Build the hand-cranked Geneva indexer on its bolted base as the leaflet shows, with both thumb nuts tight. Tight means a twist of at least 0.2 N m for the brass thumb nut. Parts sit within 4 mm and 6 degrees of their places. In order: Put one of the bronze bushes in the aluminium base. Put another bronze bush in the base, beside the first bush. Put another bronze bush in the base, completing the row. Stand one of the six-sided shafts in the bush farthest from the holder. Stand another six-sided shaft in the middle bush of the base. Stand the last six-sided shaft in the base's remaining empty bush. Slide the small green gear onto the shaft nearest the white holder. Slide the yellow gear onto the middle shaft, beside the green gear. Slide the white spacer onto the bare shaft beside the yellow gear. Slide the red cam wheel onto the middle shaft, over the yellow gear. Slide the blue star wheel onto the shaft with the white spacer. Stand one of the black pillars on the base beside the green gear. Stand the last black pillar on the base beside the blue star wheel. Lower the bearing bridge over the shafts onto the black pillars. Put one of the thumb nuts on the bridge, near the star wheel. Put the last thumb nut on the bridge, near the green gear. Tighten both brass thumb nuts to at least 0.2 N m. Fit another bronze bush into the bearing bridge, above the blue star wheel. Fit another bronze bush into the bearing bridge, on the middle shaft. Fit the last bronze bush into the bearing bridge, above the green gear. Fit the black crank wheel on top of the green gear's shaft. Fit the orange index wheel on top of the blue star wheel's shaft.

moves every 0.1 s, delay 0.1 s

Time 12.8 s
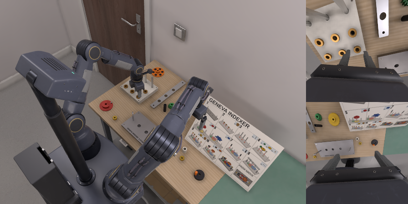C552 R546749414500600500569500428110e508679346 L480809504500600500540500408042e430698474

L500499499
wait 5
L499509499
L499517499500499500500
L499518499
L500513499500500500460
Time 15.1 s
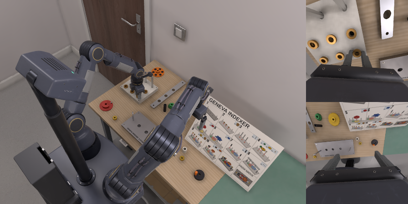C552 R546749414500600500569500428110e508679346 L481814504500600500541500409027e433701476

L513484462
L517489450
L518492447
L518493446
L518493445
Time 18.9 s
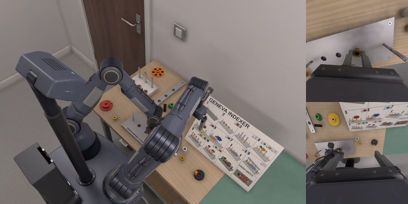C552 R546749414500600500569500428110e508679346 L505816429500600500541500409027e459695440

hold
hold
hold
L499503500
L499506500
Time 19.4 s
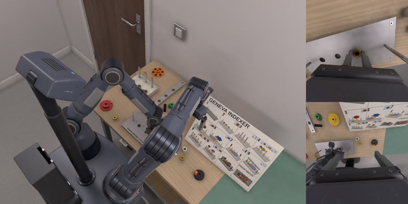C552 R546749414500600500569500428110e508679346 L506817429500600500541500409027e460696440

L499506500
hold
hold
L498500500500500500510
hold
hold
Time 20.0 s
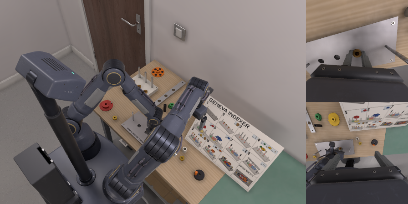C552 R546749414500600500569500428110e508679346 L506819429500600500541500409029e461697440

hold
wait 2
L499487501
L497478506
L490480521
L482491538500500500505
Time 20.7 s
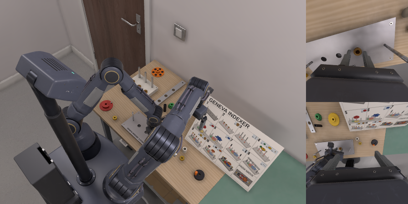C552 R546749414500600500569500428110e508679346 L505815430500600500541500409037e458694440

L478496548e478497532
L477498550
L477497550
L477497549
L478497547
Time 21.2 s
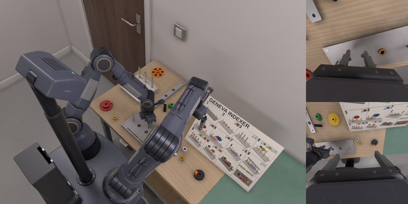C552 R546749414500600500569500428110e508679346 L495812453500600500541500409042e447692455

L478498549
L478497549
L477497550
L477497549
L478498549
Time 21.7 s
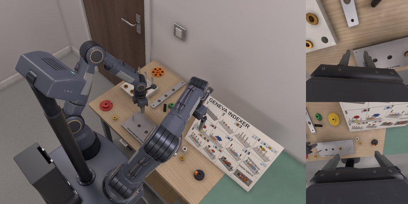C552 R546749414500600500569500428110e508679346 L485811479500600499541499409042e435693466

L477497550
L478497548
L479497546
L481497543
L485498533
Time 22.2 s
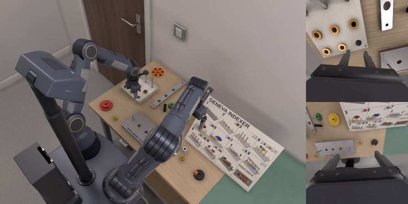C552 R546749414500600500569500428110e508679346 L474810504500600499541499409042e426696475

L489498522
L494499511
hold
hold
L500499499
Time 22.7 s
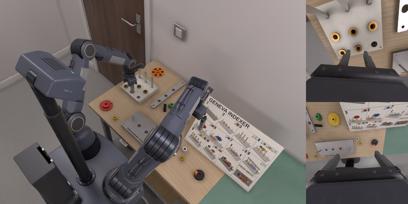C552 R546749414500600500569500428110e508679346 L469809515500600500541500409042e423699478

hold
hold
L500499499
L501499498
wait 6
L501508499
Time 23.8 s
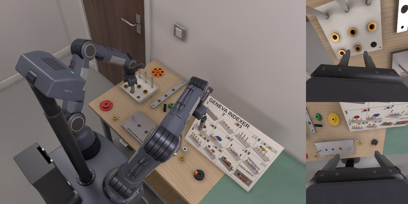C552 R546749414500600500569500428110e508679346 L470809515500600500541500409042e423699478

L503516499
L502517499
L501512499501500500460
L499506499501500500460
L500502499500500499460
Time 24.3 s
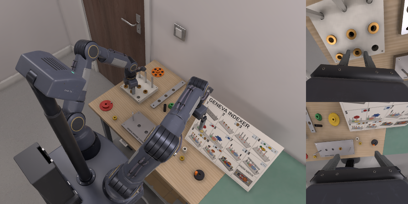C552 R546749414500600500569500428110e508679346 L470816514500600500541500409042e426702480

hold
L500500499
hold
L499499499500500500466
hold
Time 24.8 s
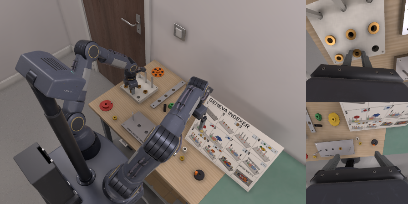C552 R546749414500600500569500428110e508679346 L471816514500600500541500409027e426702481

hold
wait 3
L500488499
L501478496
L506477481
L511483463
